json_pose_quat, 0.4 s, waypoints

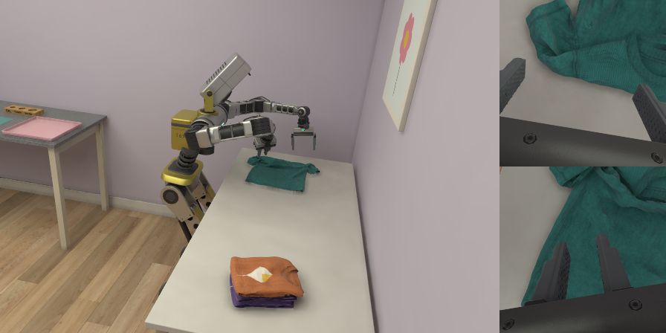R 312 149 907, -14 48 -87, 85 51 15, 28. L 527 331 901, 15 -21 -97, -99 -2 -15, 109. Base. Camera 530 -1844 1735, -13 90 -41, 98 18 8
{"right": {"position": [0.312, 0.149, 0.907], "rotation": [0.180, -0.457, -0.851, -0.185], "gripper": 0.028}, "left": {"position": [0.527, 0.331, 0.901], "rotation": [0.024, 0.702, -0.700, 0.130], "gripper": 0.109}, "base": [0.000, 0.000, 0.000]}

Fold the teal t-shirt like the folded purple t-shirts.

{"right": {"position": [0.350, 0.093, 0.904], "rotation": [0.079, -0.284, -0.948, -0.121]}, "left": {"position": [0.491, 0.315, 0.901], "rotation": [0.015, 0.706, -0.704, 0.075]}}
